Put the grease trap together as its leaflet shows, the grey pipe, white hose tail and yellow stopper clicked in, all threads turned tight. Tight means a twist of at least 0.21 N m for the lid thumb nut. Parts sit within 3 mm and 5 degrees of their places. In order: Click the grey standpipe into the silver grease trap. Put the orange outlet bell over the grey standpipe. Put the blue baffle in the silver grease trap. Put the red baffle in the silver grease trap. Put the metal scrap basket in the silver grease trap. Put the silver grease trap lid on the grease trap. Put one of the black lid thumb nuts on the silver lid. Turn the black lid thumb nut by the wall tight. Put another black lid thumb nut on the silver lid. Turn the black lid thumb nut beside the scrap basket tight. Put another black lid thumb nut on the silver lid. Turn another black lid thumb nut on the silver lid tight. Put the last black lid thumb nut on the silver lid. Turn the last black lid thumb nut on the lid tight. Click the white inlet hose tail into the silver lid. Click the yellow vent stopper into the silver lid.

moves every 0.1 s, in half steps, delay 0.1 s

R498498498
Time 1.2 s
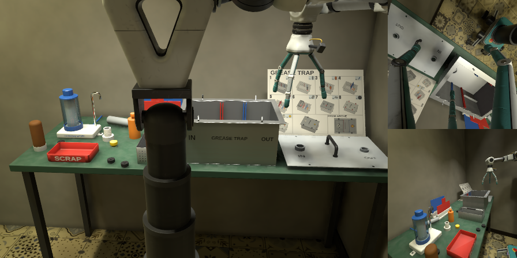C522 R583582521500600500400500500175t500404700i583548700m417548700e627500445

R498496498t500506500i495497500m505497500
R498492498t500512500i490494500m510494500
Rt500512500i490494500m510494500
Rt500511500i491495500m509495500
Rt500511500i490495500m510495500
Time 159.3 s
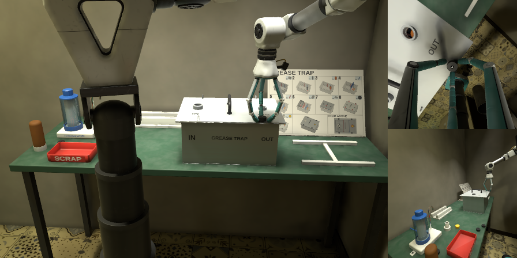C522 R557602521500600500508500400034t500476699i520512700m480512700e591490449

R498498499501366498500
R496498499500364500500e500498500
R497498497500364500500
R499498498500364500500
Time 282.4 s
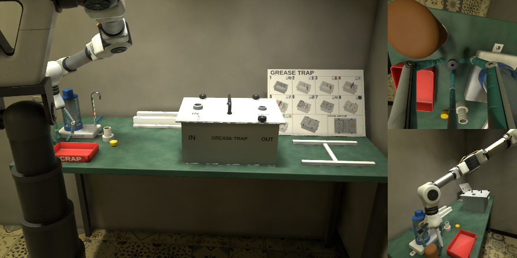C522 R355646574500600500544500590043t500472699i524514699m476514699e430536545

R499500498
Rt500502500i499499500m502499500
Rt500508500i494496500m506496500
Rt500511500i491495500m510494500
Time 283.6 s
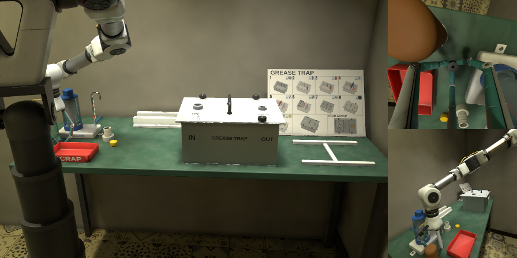C522 R355647574500600500544500590022t500484698i516509698m485508699e430536545

Rm519491493
hold
hold
R499480498
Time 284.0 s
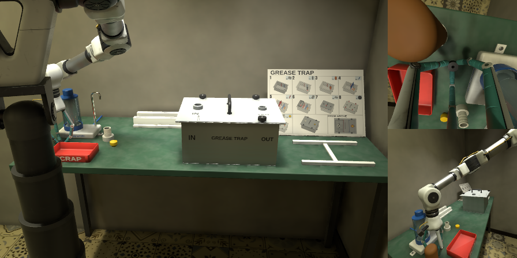C522 R355647574500600500544500590022t500484698i516509699m484509699e430536545

R499460498
R498434499
R501414498
R505392497
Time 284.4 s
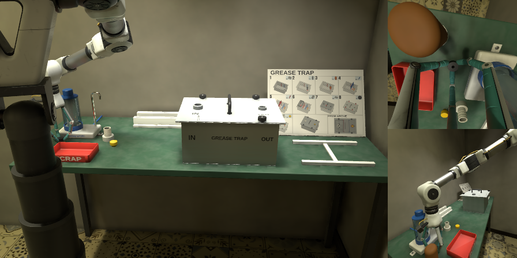C522 R355640574500600501544500590022t500484698i516509699m485509699e433531548

R512380493499498498500t500513496i480489492m520492492
R539386486499496498500
R567402477499494498500
R598430470498492499500
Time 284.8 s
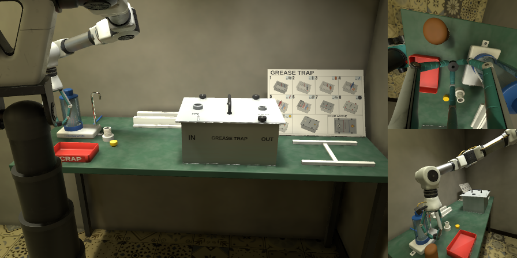C522 R357623574500600501543499590022t500484698i517509699m485509698e439523551

R614452464498490499500
R624470460498490499500
R624474460498490499500
R624474460498490499500e624470475
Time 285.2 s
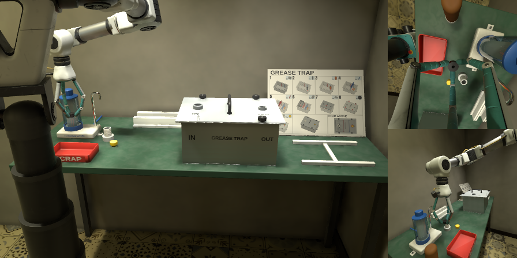C522 R375613568500600501538499592022t500484698i517509699m485510698e460516552

R624474460499490498500i478490492m519489493e621468468
R624476460499490498500e622468460
R624476460499490498500
R624476460499490498500
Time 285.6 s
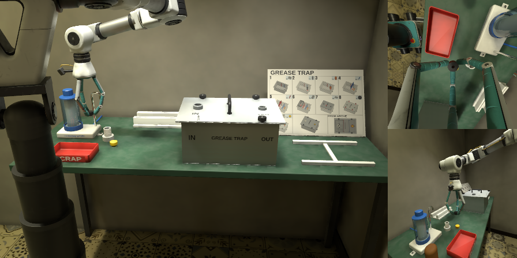C522 R397609562500600501533499594022t500484698i517509699m485510699e481511546

R624474460499490498500
R624474460498490499500
R624474460498488499500
R626474461498488499500
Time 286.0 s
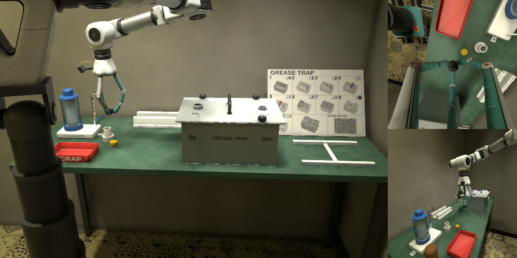C522 R419605555500600501527499596022t500484698i516509699m485509699e501506535

R624474460499490498500t500512496i478491491m520490492
R624474460501490498500
R624476460501490498500
R624474460500490500500
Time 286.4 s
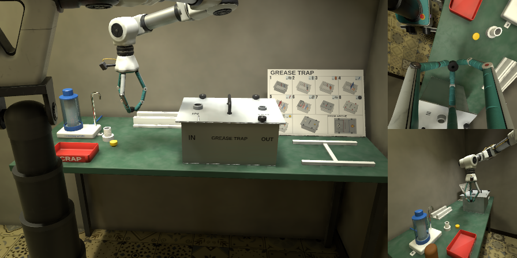C522 R441601548500600500521500598022t500484698i516510699m484509699e519502518

R624474460498490499500t500511497i479489492m521492492
R624474460498490499500
R626476461499490498500
R624476460499490498500
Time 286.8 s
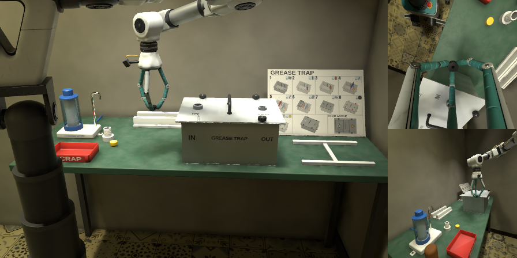C522 R465597541500600500514500599022t500484698i516510698m484508699e535495488

R624474460501490498500e534476360
R624474460500490500500i480489492m522493492e524480359
R624474460500490500500e514484363
R617478463500490500500
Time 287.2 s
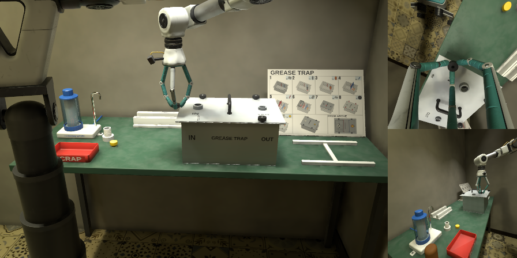C522 R484593535500600500508500600022t500484698i516510699m484509699e539492470

R603482467501490498500
R574500475
R546514486499496498500i477492492m520490492
R519516493
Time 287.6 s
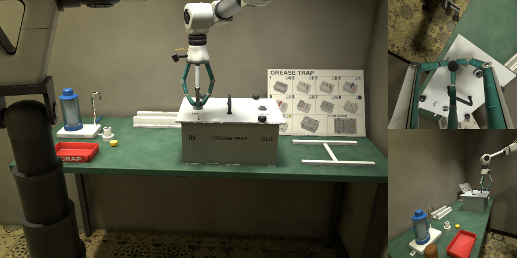C522 R504591529500600501503499600022t500484698i517508698m486511699e539489452

R507510498
Ri477493492m520489492
hold
hold
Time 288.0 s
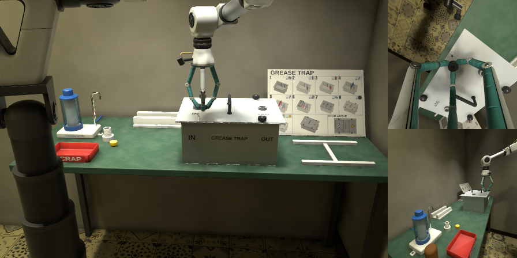C522 R506593528501600500502500600022t500484698i516508699m485510699e539489452

hold
hold
R496496499
R494496500
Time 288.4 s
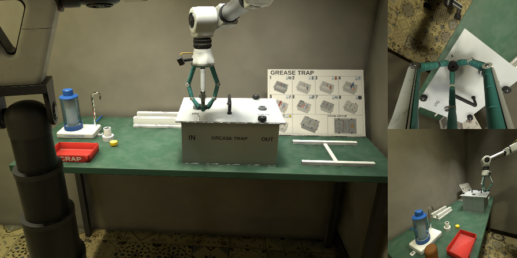C522 R506593528501600500502500600022t500484698i515510699m484509699e539489452

Ri479489492m522492492
R496498501
hold
hold
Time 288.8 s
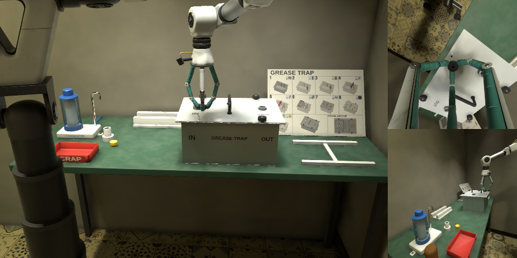C522 R505593528501600500502500600022t500484698i516510699m484509699e539489452

hold
R486504490m522493492
R478512481502500501500
R475518478
R480522482
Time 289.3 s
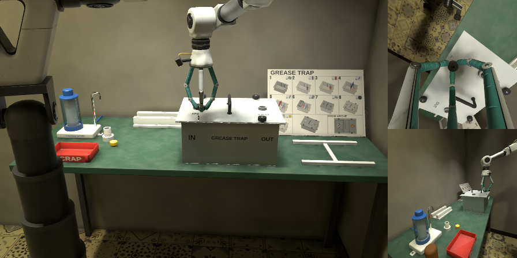C522 R504594527501600500502500600022t500484698i516510699m485509699e539489452

R486522490499500502500e501506504
R493522496e501510504
R496514499e500506506
Re499506502
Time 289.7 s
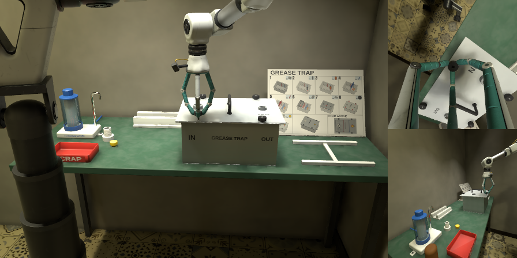C522 R502598525500600500502500600022t500484698i516509699m485510699e539489453

hold
hold
R498496499
R498498499
